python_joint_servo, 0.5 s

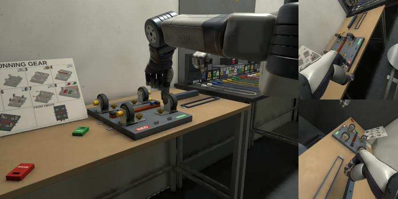R joints 126 88 -120 124 112 -61 -31, 404 -293 990, 0 0 -100, 46 89 0, 0, tips 14 38 124, 19 49 125, 6 44 69, -10 41 61, -22 40 55. L joints 107 89 -101 125 111 -62 -30, 400 296 991, 0 0 -100, -47 88 0, 15, tips 15 -26 124, 15 -68 125, 6 -43 74, -10 -40 66, -21 -39 60. Torso joints 651. Base. Camera 162 933 1164, 40 -88 -25, -91 -41 -2
right.servo_j([2.205, 1.541, -2.103, 2.168, 1.957, -1.070, -0.535])
right.gripper.move(0.000)
right.move_thumb(0.014, 0.038, 0.124)
right.move_index(0.019, 0.049, 0.125)
right.move_middle(0.006, 0.044, 0.069)
right.move_ring(-0.010, 0.041, 0.061)
right.move_little(-0.022, 0.040, 0.055)
left.servo_j([1.874, 1.560, -1.758, 2.181, 1.943, -1.089, -0.518])
left.gripper.move(0.015)
left.move_thumb(0.015, -0.026, 0.124)
left.move_index(0.015, -0.068, 0.125)
left.move_middle(0.006, -0.043, 0.074)
left.move_ring(-0.010, -0.040, 0.066)
left.move_little(-0.021, -0.039, 0.060)
torso.move(0.651)
base.move(0.000, 0.000, 0.000)

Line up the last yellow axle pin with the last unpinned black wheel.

right.servo_j([2.203, 1.543, -2.104, 2.164, 1.959, -1.069, -0.542])
right.move_thumb(0.014, 0.041, 0.123)
right.move_index(0.019, 0.051, 0.125)
right.move_little(-0.021, 0.040, 0.056)
left.servo_j([1.874, 1.554, -1.758, 2.181, 1.941, -1.088, -0.512])
left.move_index(0.015, -0.069, 0.125)
left.move_ring(-0.010, -0.040, 0.065)
base.move(0.000, -0.003, 0.181)
